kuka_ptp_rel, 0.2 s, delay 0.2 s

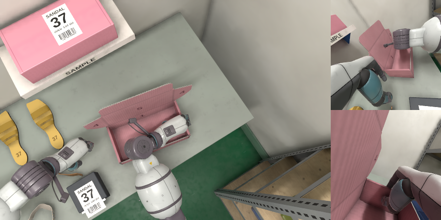R joints 15 13 4 96 -50 -94 87, 570 -555 59, 13 -44 -89, -16 -89 42, 0, tips 22 45 150, 25 69 153, 9 56 78. L joints 74 23 -85 97 60 -53 16, 615 -165 162, -1 0 -100, -48 88 0, 23, tips 21 -28 153, 22 -88 155, 9 -54 93. Torso joints 568. Base. Camera 392 -375 1245, 21 -12 -97, -49 -87 0

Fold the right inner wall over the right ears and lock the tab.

R: PTP_REL {A1 0.09, A2 0.00, A3 0.02, A4 -0.04, A5 0.02, A6 -0.05, A7 -0.15}
R: GRIP(0.1)
L: PTP_REL {A1 -0.06, A2 -0.13, A3 -0.04, A4 -0.24, A5 0.08, A6 0.04, A7 -0.11}
L: GRIP(22.7)
